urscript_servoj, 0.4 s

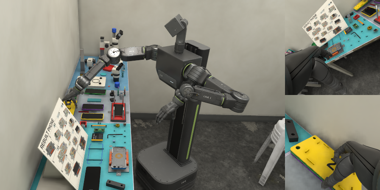R joints 88 29 -122 53 74 -32 69, 719 -276 44, 8 15 -99, 93 -38 2, 60, tips 6 -7 103, 17 29 61, 4 102 103, -12 102 97, -16 28 52. L joints 127 101 -120 138 75 -66 26, 386 323 206, 0 0 -100, -97 25 0, 81, tips 13 10 103, 18 -89 104, 3 -90 105, -11 -90 102, -24 -88 86. Torso joints 688. Base. Camera 1209 1214 1016, -52 -71 -48, -83 56 7
servoj([1.5277, 0.5109, -2.1252, 0.9176, 1.2997, -0.5593, 1.2128]) # right
rq_move(67) # right
set_thumb([0.006, -0.007, 0.103]) # right
set_index([0.017, 0.029, 0.061]) # right
set_middle([0.004, 0.102, 0.103]) # right
set_ring([-0.012, 0.102, 0.097]) # right
set_little([-0.016, 0.028, 0.052]) # right
servoj([2.2222, 1.7655, -2.0858, 2.4113, 1.3129, -1.1538, 0.4557]) # left
rq_move(0) # left
set_thumb([0.013, 0.010, 0.103]) # left
set_index([0.018, -0.089, 0.104]) # left
set_middle([0.003, -0.090, 0.105]) # left
set_ring([-0.011, -0.090, 0.102]) # left
set_little([-0.024, -0.088, 0.086]) # left
set_torso([0.688])
set_base([0.000, 0.000, 0.0000])

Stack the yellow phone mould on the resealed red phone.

servoj([1.5002, 0.4979, -2.1210, 0.8898, 1.2908, -0.5427, 1.2168]) # right
rq_move(66) # right
set_thumb([0.006, -0.007, 0.104]) # right
set_index([0.017, 0.029, 0.060]) # right
set_middle([0.003, 0.102, 0.103]) # right
set_base([0.000, 0.000, -0.0001])
